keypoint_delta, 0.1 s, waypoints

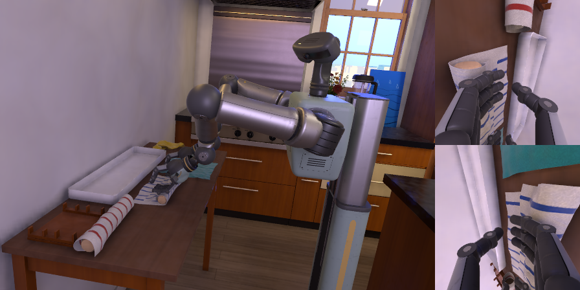R -175 483 1288, -77 63 12, 62 78 -8, 12, tips 0 -16 145, 23 13 146, 0 13 146, -23 13 146. L -198 483 1119, -78 62 12, -61 -79 9, 13, tips 0 17 145, 23 -14 147, 0 -14 146, -23 -14 146. Base. Camera 545, 2 27 96, 100 -8 0

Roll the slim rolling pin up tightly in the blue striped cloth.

R520498498500503500507509498t500499500i500504500m500504501r500503500 L521500497498497501504504500t500499500i500499501m500498500r500497501 B500500500
